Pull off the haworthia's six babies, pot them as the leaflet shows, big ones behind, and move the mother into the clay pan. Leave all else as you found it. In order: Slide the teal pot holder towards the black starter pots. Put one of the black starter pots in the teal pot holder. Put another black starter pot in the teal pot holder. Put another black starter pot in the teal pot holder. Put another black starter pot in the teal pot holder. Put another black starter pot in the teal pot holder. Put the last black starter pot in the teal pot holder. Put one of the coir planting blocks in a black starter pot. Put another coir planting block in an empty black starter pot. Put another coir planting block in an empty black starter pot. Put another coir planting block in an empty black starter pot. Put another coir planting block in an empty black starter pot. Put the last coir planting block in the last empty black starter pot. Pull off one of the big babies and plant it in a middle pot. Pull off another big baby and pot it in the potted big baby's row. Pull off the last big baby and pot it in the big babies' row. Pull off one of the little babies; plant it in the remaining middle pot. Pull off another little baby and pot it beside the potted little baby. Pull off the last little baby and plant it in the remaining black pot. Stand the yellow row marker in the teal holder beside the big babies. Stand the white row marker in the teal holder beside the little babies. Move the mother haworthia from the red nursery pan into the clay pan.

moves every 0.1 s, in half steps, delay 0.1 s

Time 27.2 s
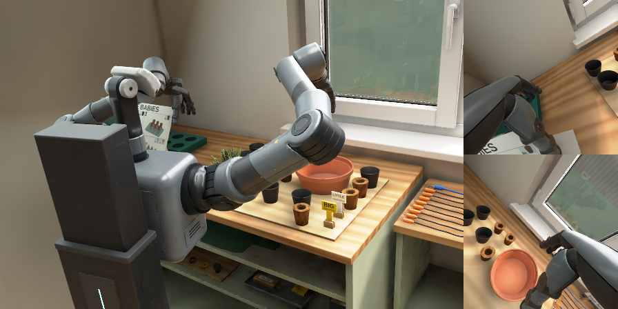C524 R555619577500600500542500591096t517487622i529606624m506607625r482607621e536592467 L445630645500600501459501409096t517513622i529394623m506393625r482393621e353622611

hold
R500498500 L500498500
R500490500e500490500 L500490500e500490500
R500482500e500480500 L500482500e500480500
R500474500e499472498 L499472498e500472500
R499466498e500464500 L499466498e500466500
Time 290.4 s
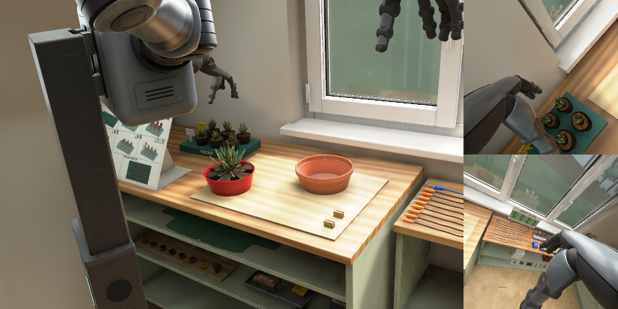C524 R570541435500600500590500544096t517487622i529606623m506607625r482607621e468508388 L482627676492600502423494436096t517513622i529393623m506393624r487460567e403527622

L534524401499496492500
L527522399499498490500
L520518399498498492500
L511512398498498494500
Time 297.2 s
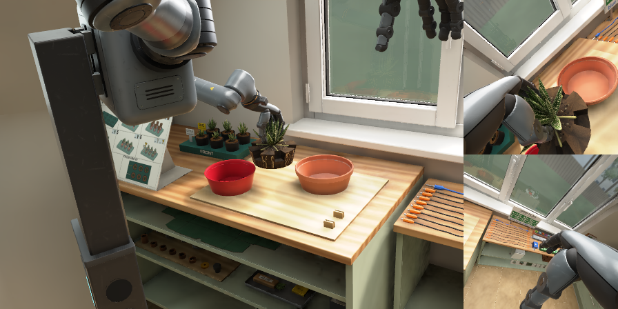C524 R570541436500600500590500544096t517487622i529606623m506607625r482607621e468508388 L523639597499600500429499429051t517484623i527420625m506414625r485422621e423574615

L587496485e579522479
L587496483i499516497e578516475
L585498483i499515498e578512473
L583498484e575506472
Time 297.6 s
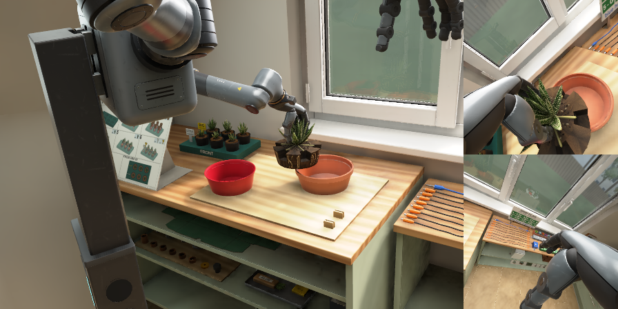C524 R570541436500600500590500544096t517487622i529606623m506607625r482607621e468508388 L545639593499600500429499429051t516485623i527420625m506414625r485422621e445580608

L578496488
L561496489i499516497
L542496493
L520496496
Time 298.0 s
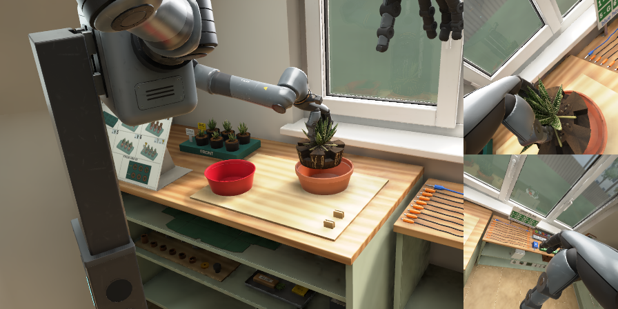C524 R570541436500600500590500544096t517487622i529606623m506607625r482607621e468508388 L560640591499600500429499429051t516484623i527420625m506413625r485422621e456580603

L504494501499500498500
L498494501t499489499i499514498
hold
hold
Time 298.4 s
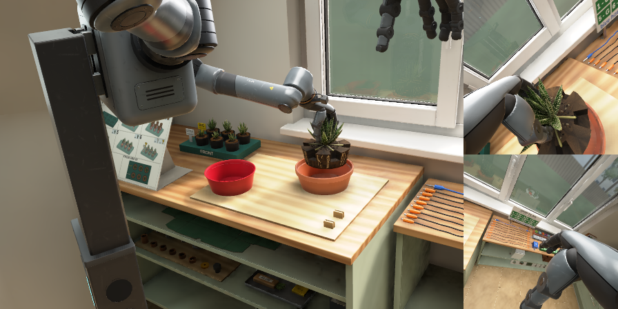C524 R570541436500600500590500544096t517487622i529606623m506607625r482607621e468508388 L562640590499600499429499429051t516485623i527420625m506414625r485422621e459580602

Li499515498
hold
hold
L497494499
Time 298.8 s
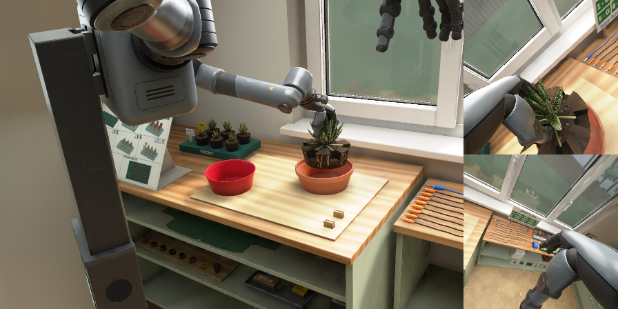C524 R570541436500600500590500544096t517487622i529606623m506607625r482607621e468508388 L562640590499600499429499429051t516485623i527420625m506413625r485422621e459580602

hold
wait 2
L498508501
L496520501
L492528502
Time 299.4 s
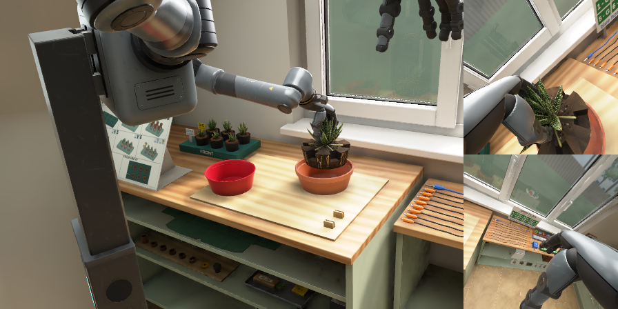C524 R570541436500600500590500544096t517487622i529606623m506607625r482607621e468508388 L562641590499600499429499429051t516485623i527420625m506413625r485422621e458580602

L494530502
L495532504i499516497
L496532501
L498532501
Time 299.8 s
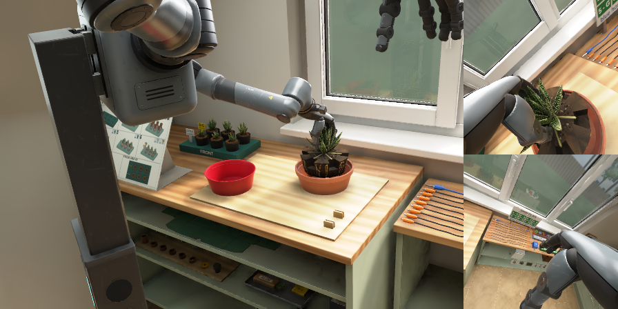C524 R570541436500600500590500544096t517487622i529606623m506607625r482607621e468508388 L561648591499600499429499429051t516485623i527420625m506413625r485422621e458583600

L499532498i499514498e506504492
L498530501
L498528501
L497522499
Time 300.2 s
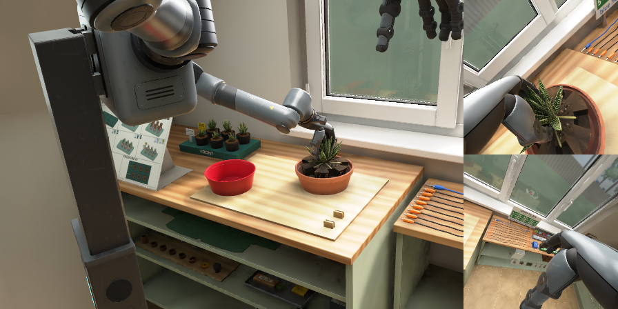C524 R570541436500600500590500544096t517487622i529606623m506607625r482607621e468508388 L561656591499600500429499429051t516485623i527420625m506413625r485422621e459584598

L499516498i499515497
hold
L498506501
hold
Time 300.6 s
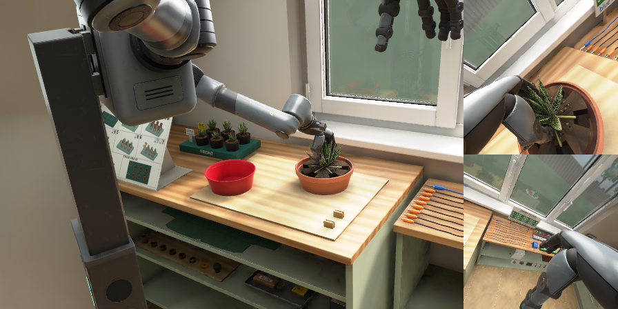C524 R569541435500600500590500544096t517487622i529606623m506607625r482607621e468508388 L561660591500600500429500429051t516485623i527420625m506413625r485422621e459585596

hold
L498510501t500494500i500508500m500502500
Lt500499500i500500501m500500501
L498510501t500501500i500499500m500499500r500499500
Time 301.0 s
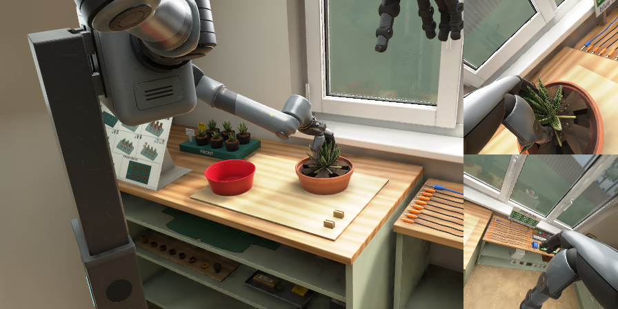C524 R569541435500600500590500544096t517487622i529606623m506607625r482607621e468508388 L561660591501600500429501429052t516485623i527419625m506413625r485422621e459585596

Lt500502500i500499500m500499500r500498500
Lt500502500i500499499m500498499r500497500
Lt500502500i500498500m500497500r500496500
L498506501t501511501i501491500m500492500r499489500
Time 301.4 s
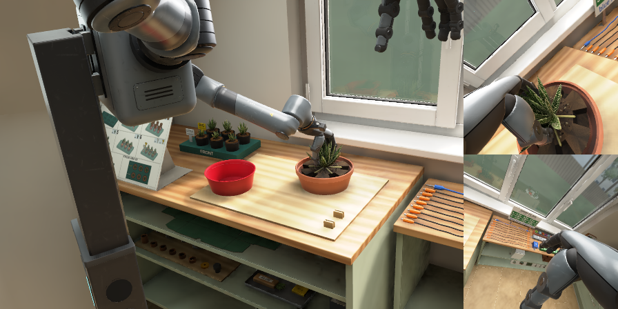C524 R569541435500600500590500544096t517487622i529606623m506607625r482607621e468508388 L561660591500600500429500430057t516488623i527417625m506411625r484420621e459585596

L498504501t501518500i502484499m500488500r499484500
L499502503t502523498i502479498m500485500r498482500
Lt502524494i502478495r499486500
L500498500t502518494i502485495r499492500
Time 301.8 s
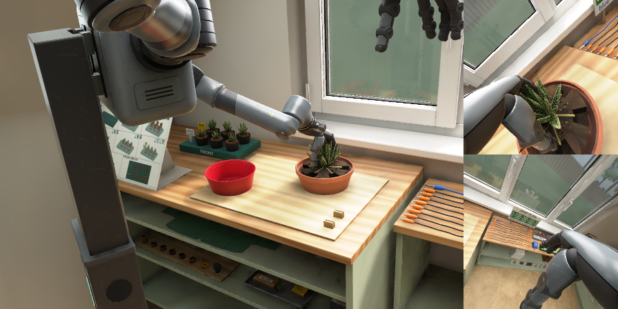C524 R570541435500600500590500544096t517487622i529606623m506607625r482607621e468508388 L561660591500600500429499430089t516505623i528401624m506399625r483404621e459585596

L500494500t502509496r499494500
L500488500t501501499i500501501
L500484500t500495503i499506503
L500482500t499492505i499507504
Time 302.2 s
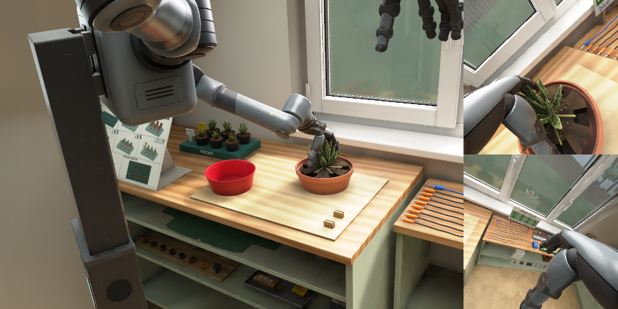C524 R570541435500600500590500544096t517487622i529606623m506607625r482607621e468508388 L561659591500600499429499429096t518522617i530386620m506393625r482394621e459585596

L500480500
L501486502t499495502
Lt499497501
hold
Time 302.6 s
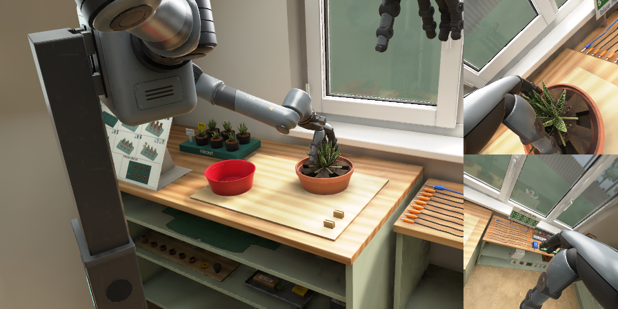C524 R570541435500600500590500544096t517487622i529606623m506607625r482607621e468508388 L561655591500600499429499429096t517514621i529395624m506393625r482393621e458584597

hold
L499482498
L499460498
L498440501e497480524
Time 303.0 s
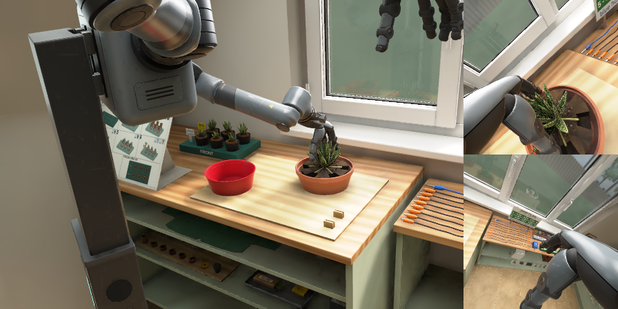C524 R570541435500600500590500544096t517487622i529606623m506607625r482607621e468508388 L561651591500600500429499429096t517513622i529395624m506393625r482393621e458584599

L498426501e498474528
L499416498
L498410494
L489414478
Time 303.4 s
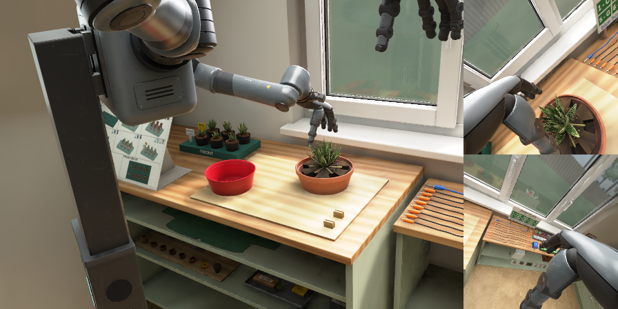C524 R570541436500600500590500544096t517487622i529606623m506607625r482607621e468508388 L561636591500600500429500429096t517513622i529395624m506393625r482393621e457580603

L480422456
L472438438e503494503
L466454427
L463468424
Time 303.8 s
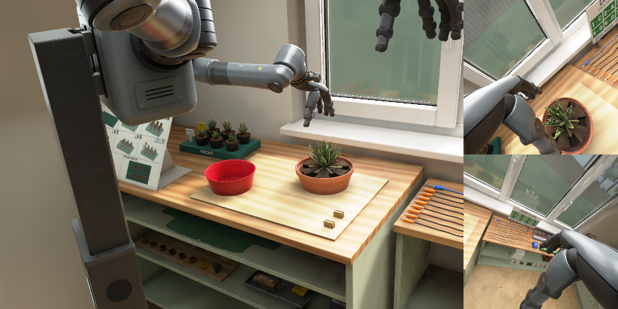C524 R570541435500600500590500544096t517487622i529606623m506607625r482607621e468508388 L555619578500600500429500429096t517513622i529395624m506393625r482393621e457578605

L463476424
L470484438
L480490456
L489496478
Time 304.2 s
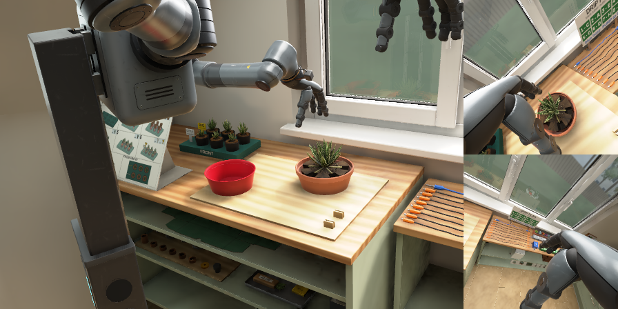C524 R570541435500600500590500544096t517487622i529606623m506607625r482607621e468508388 L549615566500600500430500429096t517513622i529395624m506393625r482393621e458580602

hold
hold
L500500500
hold
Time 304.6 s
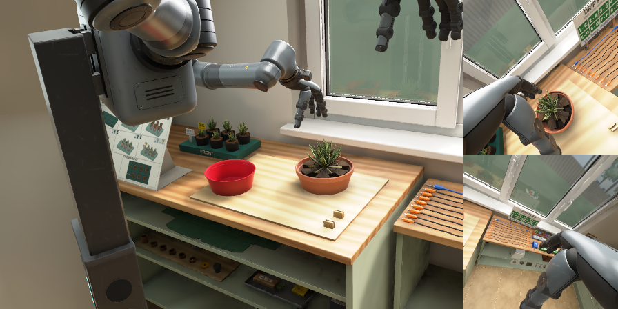C524 R570541436500600500590500544096t517487622i529606623m506607625r482607621e468508388 L548615564500600499430499429096t517513622i529395624m506393625r482393621e458581601

hold
hold
hold
hold
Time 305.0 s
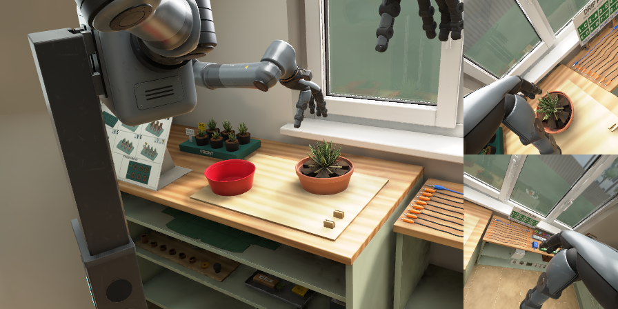C524 R570541435500600500590500544096t517487622i529606623m506607625r482607621e468508388 L548615564500600499430499429096t517513622i529395624m506393625r482393621e458581601

hold
hold
hold
hold
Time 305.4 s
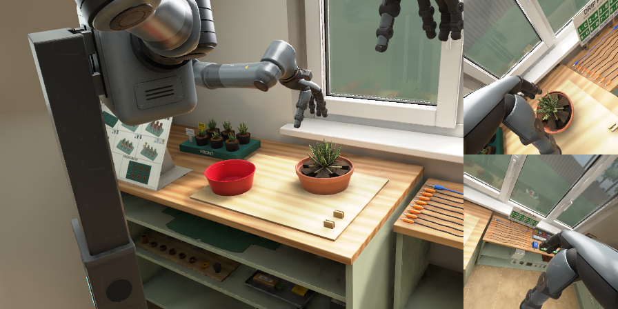C524 R570541435500600500590500544096t517487622i529606623m506607625r482607621e468508388 L548615564500600499430499429096t517513622i529395624m506393625r482393621e458581601

done
